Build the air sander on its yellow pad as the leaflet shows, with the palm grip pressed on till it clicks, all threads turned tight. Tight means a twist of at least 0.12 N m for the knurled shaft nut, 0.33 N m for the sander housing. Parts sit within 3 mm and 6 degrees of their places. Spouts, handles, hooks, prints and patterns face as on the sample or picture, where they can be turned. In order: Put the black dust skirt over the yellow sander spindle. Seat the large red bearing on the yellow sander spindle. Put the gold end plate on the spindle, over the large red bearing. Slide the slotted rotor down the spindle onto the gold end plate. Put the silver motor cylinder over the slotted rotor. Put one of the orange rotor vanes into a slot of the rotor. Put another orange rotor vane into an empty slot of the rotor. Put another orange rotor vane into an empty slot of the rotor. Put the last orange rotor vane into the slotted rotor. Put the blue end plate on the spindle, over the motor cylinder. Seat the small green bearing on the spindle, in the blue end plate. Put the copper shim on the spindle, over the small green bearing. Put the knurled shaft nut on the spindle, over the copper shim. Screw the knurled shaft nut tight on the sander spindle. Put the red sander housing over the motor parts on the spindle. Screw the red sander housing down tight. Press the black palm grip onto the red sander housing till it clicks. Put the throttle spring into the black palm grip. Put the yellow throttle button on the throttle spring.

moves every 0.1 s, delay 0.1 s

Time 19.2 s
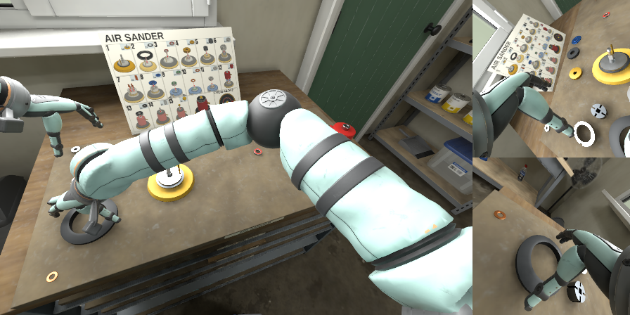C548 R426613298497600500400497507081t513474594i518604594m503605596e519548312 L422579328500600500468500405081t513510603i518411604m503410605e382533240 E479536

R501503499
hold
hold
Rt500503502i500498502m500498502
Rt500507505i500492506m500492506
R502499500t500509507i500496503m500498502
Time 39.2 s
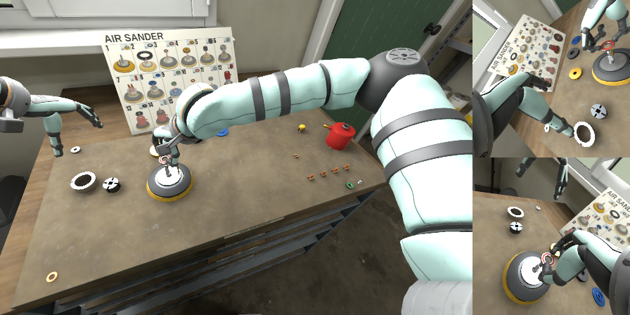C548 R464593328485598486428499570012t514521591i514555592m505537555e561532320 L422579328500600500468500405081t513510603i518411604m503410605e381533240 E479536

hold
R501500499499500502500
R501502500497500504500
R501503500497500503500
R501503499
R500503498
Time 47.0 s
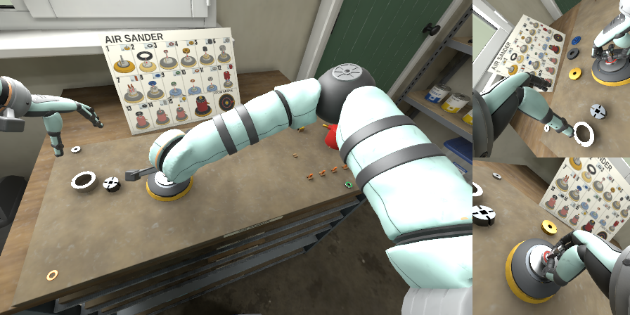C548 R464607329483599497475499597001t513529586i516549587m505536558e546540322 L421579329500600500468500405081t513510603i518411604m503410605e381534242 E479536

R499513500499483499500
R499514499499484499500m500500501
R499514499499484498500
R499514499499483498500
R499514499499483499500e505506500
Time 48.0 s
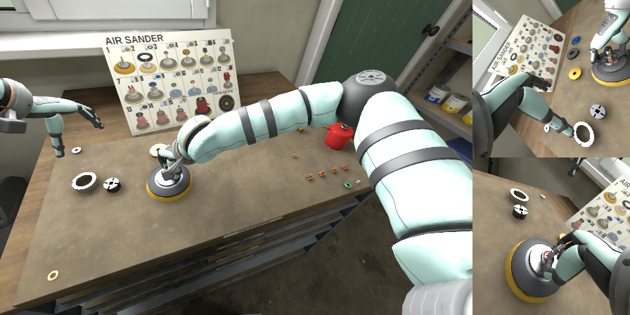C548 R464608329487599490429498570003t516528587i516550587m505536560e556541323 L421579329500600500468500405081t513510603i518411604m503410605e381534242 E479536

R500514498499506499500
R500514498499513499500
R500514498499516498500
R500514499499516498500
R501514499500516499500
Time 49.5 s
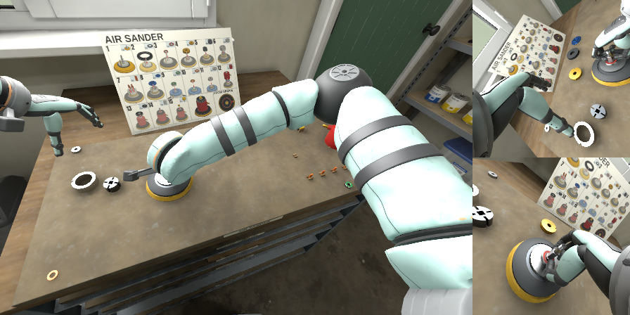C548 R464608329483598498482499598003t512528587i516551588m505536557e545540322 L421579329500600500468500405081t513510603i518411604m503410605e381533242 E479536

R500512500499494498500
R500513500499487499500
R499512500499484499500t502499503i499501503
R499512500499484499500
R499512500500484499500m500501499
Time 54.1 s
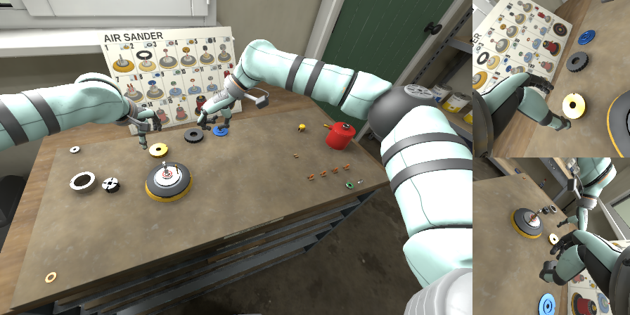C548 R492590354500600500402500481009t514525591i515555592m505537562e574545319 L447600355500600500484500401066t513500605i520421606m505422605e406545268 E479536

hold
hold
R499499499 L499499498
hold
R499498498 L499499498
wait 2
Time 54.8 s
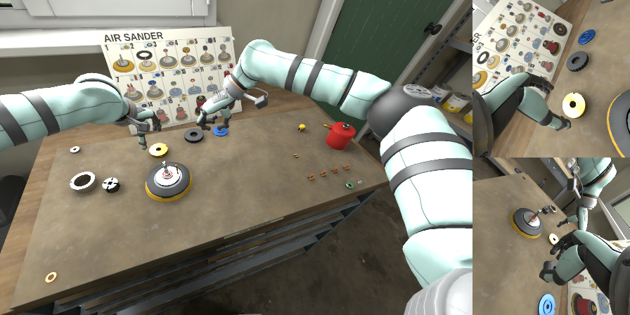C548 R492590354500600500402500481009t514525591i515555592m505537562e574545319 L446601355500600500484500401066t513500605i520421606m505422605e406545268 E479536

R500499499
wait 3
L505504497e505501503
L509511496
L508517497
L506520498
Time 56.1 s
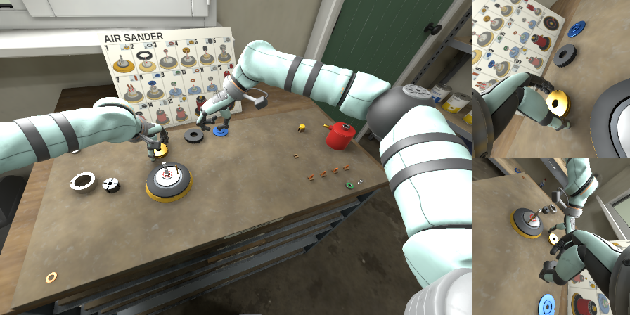C548 R492590355500600500402500481009t514525591i515555592m505537562e574545319 L450612354500600500484500401066t513500605i520421606m505422605e408551269 E479536

Lt500498500i500501500m500503500
L499499498t500492500i500507500m500508500
Lt500489500i500511500m500512500
Lt500489500i500510500m500511500
Lt500496500i500505500m500505500
Lt500498500i500499500m500501500
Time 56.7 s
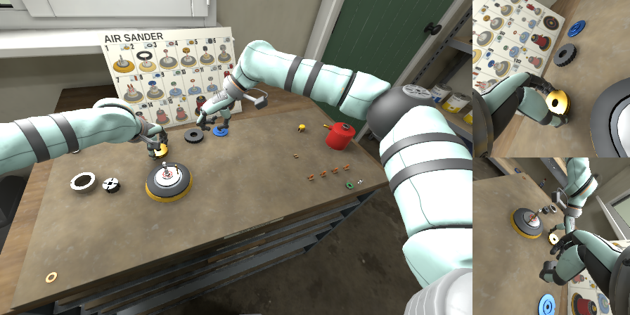C548 R492590355500600500402500481009t514525591i515555592m505537562e574545319 L450612354500600500484500401050t513493605i520430606m505431606e408551269 E479536

Lt500492500i500502500m500503499
Lt500486499i500504500m500506499
Li500506499m500507498
Lt501486498i499507499m500508498
hold
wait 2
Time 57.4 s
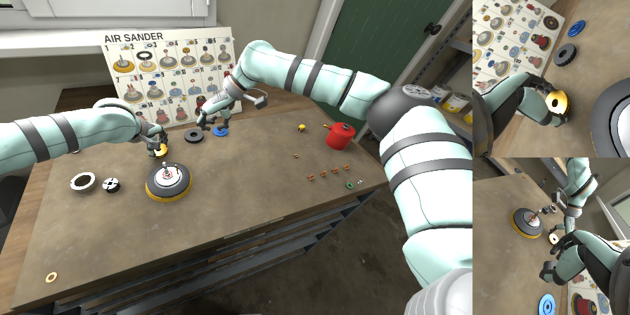C548 R492590355500600500402500481009t514525591i515555592m505537562e574545319 L450612354500600500484500401048t513492604i520431605m505431605e408551269 E479536

hold
hold
L500493498
L501485497500501500500
L504476491500504500500
L508468484500507500500
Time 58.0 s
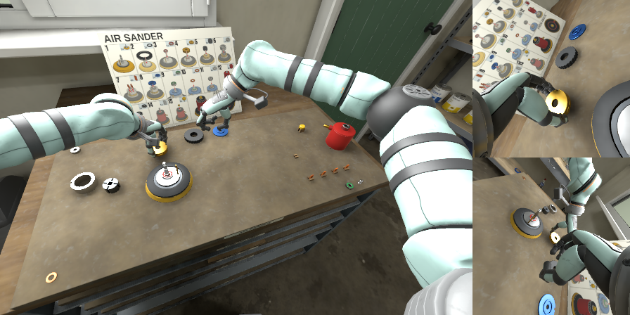C548 R492590354500600500402500481009t514525591i515555592m505537562e574545319 L450608353500600500482500402048t513492604i520431605m505431605e407549269 E479536

L512466475500510500500
L516466468500513500500
L518470463499514499500e487481488
L519474462499513499500
L518481464499511500500
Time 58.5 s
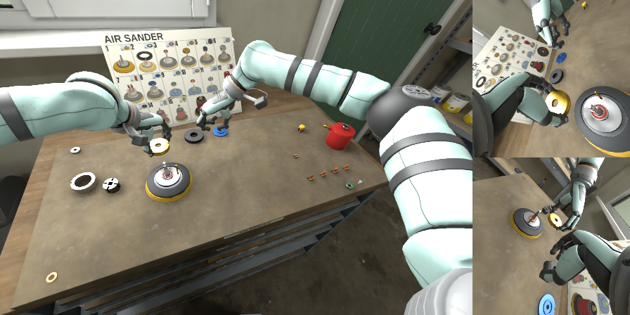C548 R492590355500600500402500481009t514525591i515555592m505537562e574545319 L458592338500600500462500408048t513492604i520431605m505431605e400539263 E479536

L515488469499508500500
L510497480499505500500
L505504490
L501504496
hold
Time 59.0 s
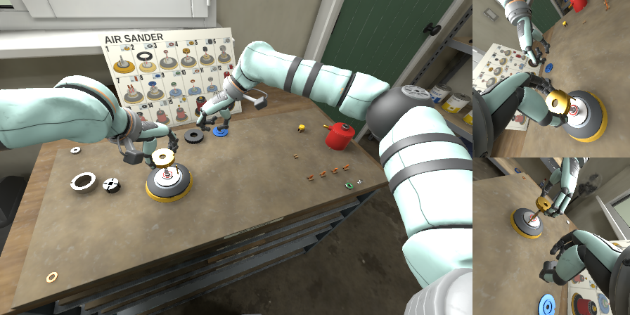C548 R491591355500600500402500481009t514525591i515555592m505537562e573545319 L464590327500600500452500412048t513492604i520431605m505431605e396535260 E479536

hold
hold
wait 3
L501505498501501500500
L501511498
L500511498
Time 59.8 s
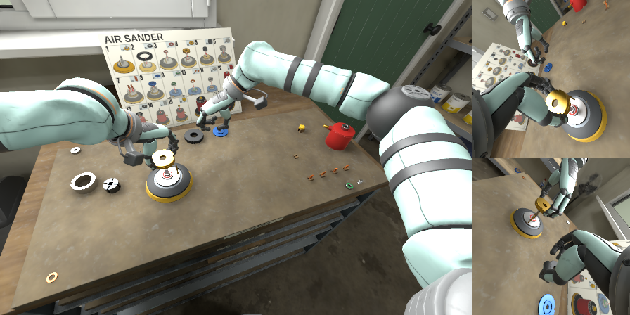C548 R491591355500600500402500481009t514525591i515555592m505537562e573545319 L464591327500600500452500412048t513492604i520431605m505431605e396536260 E479536

L500509499
L500507499
L500504498t500486499
L500503498
L500503499
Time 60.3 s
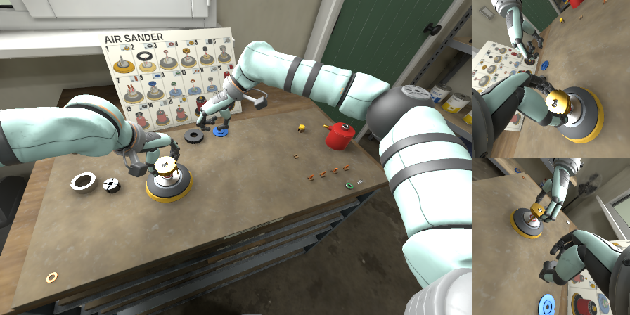C548 R492591355500600500402500481009t514525591i515555592m505537562e573545319 L464597327500600500452500413048t513492604i520431605m505431605e396540260 E479536

hold
hold
hold
L500503498
L500507498
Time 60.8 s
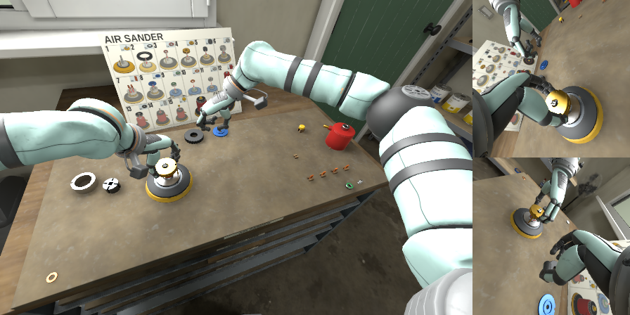C548 R492591355500600500402500481009t514525591i515555592m505537562e573545319 L464598327500600500452500413048t513492604i520431605m505431605e396541260 E479536

L500508499
L500508499
L500507499
L500505498
hold
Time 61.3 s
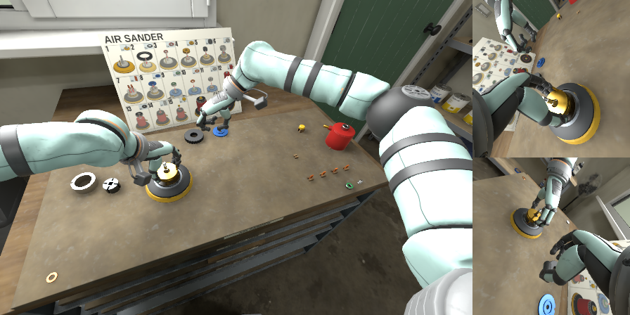C548 R492591355500600500402500481009t514525591i515555592m505537562e573545319 L464603327500600500452500413048t513492604i520431605m505431605e396544261 E479536

hold
L500499499
hold
Lt501480497i500508499m500510498
L500502499t502465492i499516498m499517496
L500504499t505451481i498524495m499525492
L500506499i498524494
L500508499t505450479i497526494m500526491
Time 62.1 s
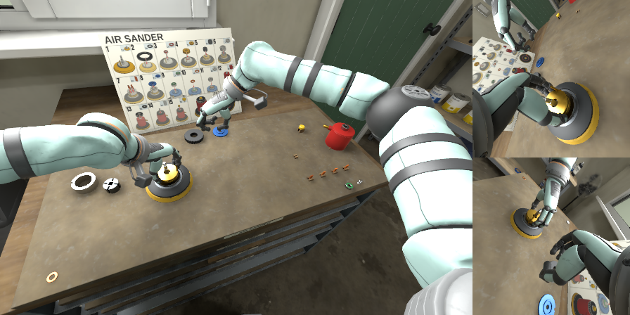C548 R491591355500600500402500481009t514525591i515555592m505537562e573545320 L464604328500600500452500413046t513491604i520433605m505432605e396545261 E479536

L500510499
L499511499i497526493
L499511499
L499513499
L499514499t505451480i498524494m499525492
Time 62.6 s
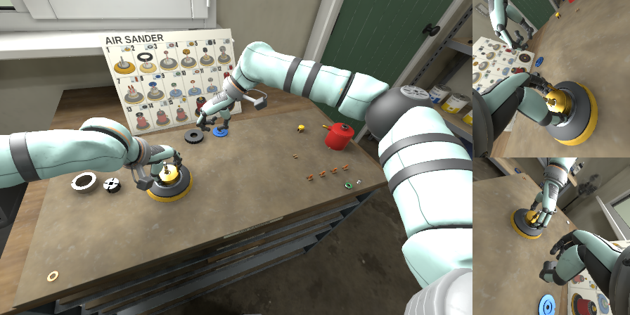C548 R491591355500600501402500481009t514525591i515555592m505537562e573545320 L464606328500600501452501413046t513491605i520433605m505432604e396547262 E479536

Lt505452481i498523494m499524493
Lt505453482m499523493
Lt505454483i498521495m500522494
Lt505455484
hold
L498512498t503464491i498516497m500517496
L498506498t501487499i499505499m500506499
L498501498t500501500i500499500m500500501
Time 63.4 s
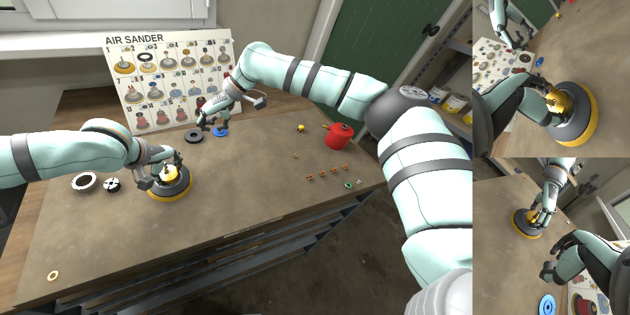C548 R491591356500600501402500481009t514525591i515555592m505537562e573546321 L464606329500600502452502413046t512492604i521434605m505433604e396547262 E479536

L499500499t500501500i500499500m500499500
L499500498t500501500i500499500m500499500
Lt500501499i500498500m500498500
Lt500505499i500495500m500495500
Lt500509499i499488500m500488501
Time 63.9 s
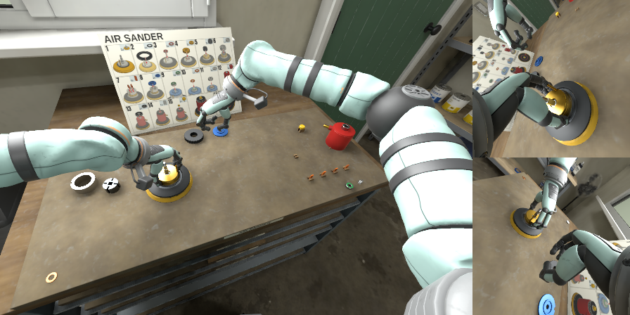C548 R492590355500600500402500481009t514525591i515555592m505537562e573545319 L464606327500600500452500413052t513495604i521431605m505431604e396546261 E479536

Lt500505500i499490500
Lt500497501i499500500m501499501
L500495499t500492501i500506500m501505500
L500489499i500506500m500507500
L495486497t500494500i500506500m500505500
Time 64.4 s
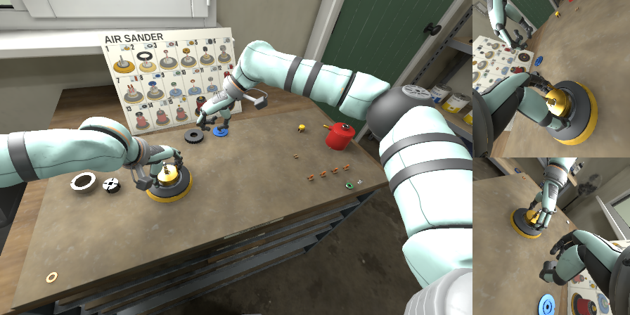C548 R492590355500600500402500481009t514525591i515555592m505537562e573545319 L464606327500600500452500413061t513498604i520425605m505423605e396546261 E479536

L486485496t500495500m500505500
L473487494t500494500i500504500m500503500
L461490492t501477497i499512499m500511498e479493477
L454494490t500494500i500504500m500503500e477495473
L452497490t500506500i500497500m500499500e479499473
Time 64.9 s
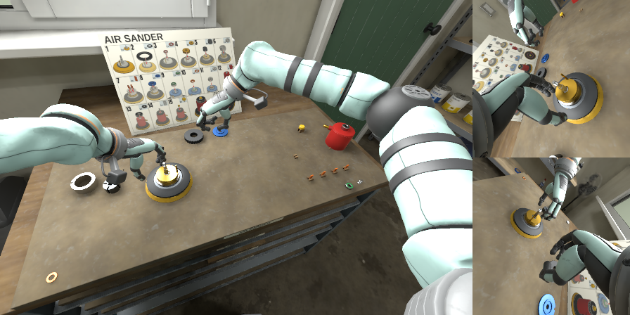C548 R491591355500600500402500481009t514525591i515555592m505537562e573545319 L453599325500600501451500413039t513485604i520434605m505432605e389541253 E479536

L455501491m500496501
L461505492
L472508494t500503500
L486509497
L495507498
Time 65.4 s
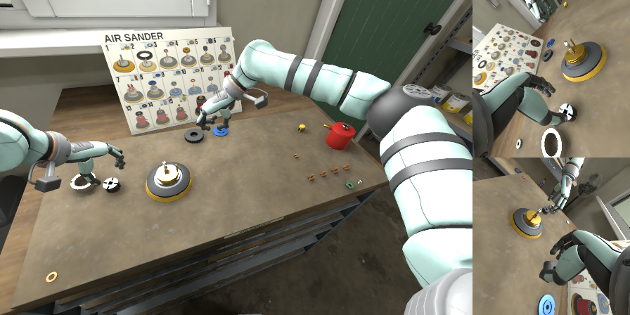C548 R492590355500600500402500481009t514525591i515555592m505537562e574545319 L431601321500600501451501413046t513490604i520431605m505431605e380542240 E479536

hold
hold
L501499499
hold
L501499499
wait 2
L501499499
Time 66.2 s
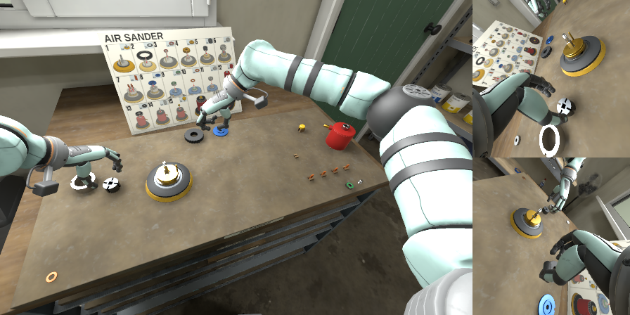C548 R492590355500600500402500481009t514525591i515555592m505537562e574545319 L429603321500600500451500413047t513491604i520431605m505431605e379543239 E479536

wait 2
L501507499
L501515499
L501516499
L501514499
L500508499
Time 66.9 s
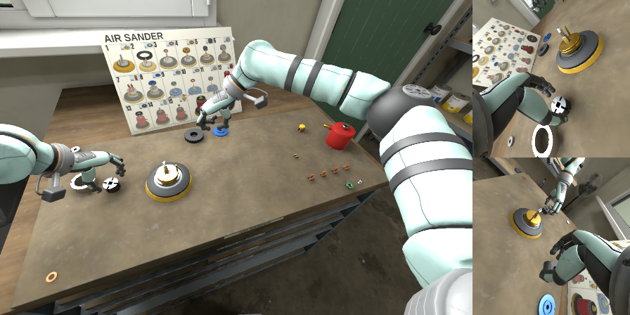C548 R492590355500600500402500481009t514525591i515555592m505537562e574545319 L429608321500600500451500413047t513491604i520431605m505431605e380546240 E479536

hold
hold
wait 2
Lt500493500i500506500m500505500
Lt500488500i500511500m500511500
Lt500488500i500512500m500512500
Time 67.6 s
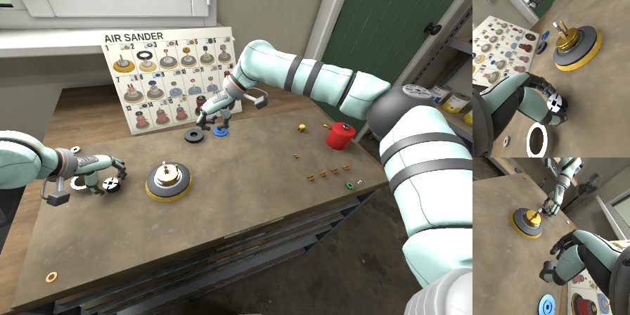C548 R492590355500600500402500481009t514525591i515555592m505537562e574545319 L429611321500600500451500413041t513487604i520434605m505434605e380547240 E479536

Lt500499500i501500500m500501500
Lt500496499i500498500m500499499
Lt501490497i499501499m500502498
Lt501488497i499504499m500504498
Lt500488498i500507499m500508498
Lt500490498i500507499
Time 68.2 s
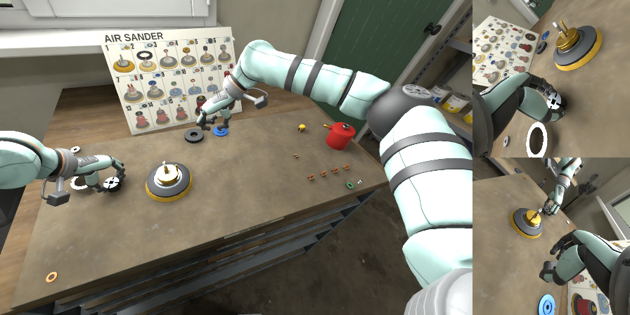C548 R492590355500600500402500481009t514525591i515555592m505537562e574545319 L429611321500600500451500413030t513481604i520438605m505438605e380547240 E479536

Lt500489498
hold
hold
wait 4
L501491498
L503484499500499500500
